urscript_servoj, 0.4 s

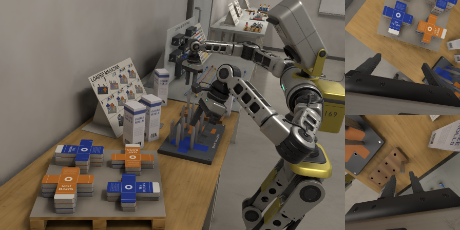R joints 100 51 -98 70 -84 92 -35, 528 -371 168, 0 0 -100, 80 -60 0, 36. L joints 79 76 -51 116 -99 104 -126, 417 382 266, 35 13 -93, 34 -94 0, 110. Torso joints 429. Base. Camera 358 1423 771, 13 -91 -40, -98 -18 9
servoj([1.7489, 0.8971, -1.7181, 1.2240, -1.4640, 1.6028, -0.6129]) # right
rq_move(171) # right
servoj([1.3736, 1.3348, -0.8909, 2.0167, -1.7330, 1.8176, -2.2073]) # left
rq_move(0) # left
set_torso([0.429])
set_base([0.000, 0.000, 0.0000])

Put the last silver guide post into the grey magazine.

servoj([1.7357, 0.9005, -1.7198, 1.2303, -1.4691, 1.5866, -0.6095]) # right
